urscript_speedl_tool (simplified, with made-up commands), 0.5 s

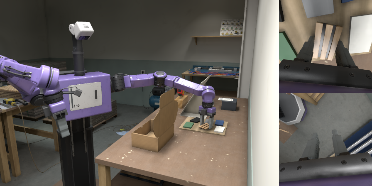R -288 332 797, 15 99 9, 52 0 -86, 34. L 418 544 1372, 0 100 0, 68 0 -73, 51. Base. Camera 574, 0 23 97, 100 1 0

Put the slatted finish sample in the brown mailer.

right: speedl(in_tool([0.000, 0.000, 0.000, 0.00, 0.00, 0.00]), a=5)
right: rq_move(164)
left: speedl(in_tool([0.005, -0.196, -0.105, -0.01, 0.00, -0.12]), a=5)
left: rq_move(133)
set_base([0.000, 0.000, 0.000])
